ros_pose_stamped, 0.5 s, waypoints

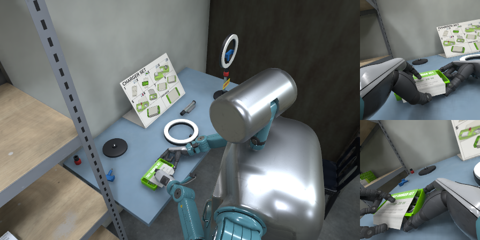R 418 -232 9, 25 89 -39, 96 -26 0, 62, tips 16 -5 125, 16 100 126, 6 45 63. L 396 -159 37, 26 -60 -76, -94 4 -34, 31, tips 16 -15 125, 15 -78 125, 7 -44 74. Base. Camera 71 495 1037, 26 -70 -67, -94 -33 -1
right_pose: {position: {x: 0.4185, y: -0.2323, z: 0.0091}, orientation: {x: -0.661, y: -0.506, z: -0.441, w: 0.334}}
right_gripper: {position: 0.0619}
right_thumb: {thumb_x: 0.0161, thumb_y: -0.0047, thumb_z: 0.1252}
right_index: {index_x: 0.0162, index_y: 0.0995, index_z: 0.1258}
right_middle: {middle_x: 0.0061, middle_y: 0.0447, middle_z: 0.0633}
left_pose: {position: {x: 0.3956, y: -0.1591, z: 0.0371}, orientation: {x: 0.610, y: -0.713, z: 0.330, w: 0.103}}
left_gripper: {position: 0.0310}
left_thumb: {thumb_x: 0.0158, thumb_y: -0.0151, thumb_z: 0.1245}
left_index: {index_x: 0.0148, index_y: -0.0783, index_z: 0.1254}
left_middle: {middle_x: 0.0065, middle_y: -0.0438, middle_z: 0.0738}
base: {forward: 0.0000, left: 0.0000, turn_left: 0.000}

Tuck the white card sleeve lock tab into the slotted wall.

right_pose: {position: {x: 0.4197, y: -0.2321, z: 0.0078}, orientation: {x: -0.662, y: -0.508, z: -0.441, w: 0.332}}
right_gripper: {position: 0.0473}
right_thumb: {thumb_x: 0.0131, thumb_y: 0.0059, thumb_z: 0.1271}
right_index: {index_x: 0.0160, index_y: 0.0908, index_z: 0.1280}
right_middle: {middle_x: 0.0061, middle_y: 0.0447, middle_z: 0.0632}
left_pose: {position: {x: 0.3996, y: -0.1610, z: 0.0312}, orientation: {x: 0.583, y: -0.718, z: 0.377, w: 0.052}}
left_gripper: {position: 0.0309}
left_thumb: {thumb_x: 0.0139, thumb_y: -0.0152, thumb_z: 0.1245}
left_index: {index_x: 0.0148, index_y: -0.0785, index_z: 0.1254}
left_middle: {middle_x: 0.0065, middle_y: -0.0438, middle_z: 0.0736}
